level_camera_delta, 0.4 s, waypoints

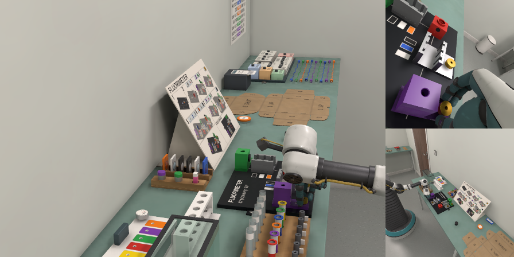R 278 646 1239, 0 100 -1, 50 1 86, 24, tips 19 27 125, 24 67 126, 6 65 125, -10 43 56, -22 41 51. Base. Camera 670, -1 34 94, 100 3 0

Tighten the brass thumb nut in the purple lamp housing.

R501500500501448500505t497497499i499502499m500504500r500497507l500498506 B500500500
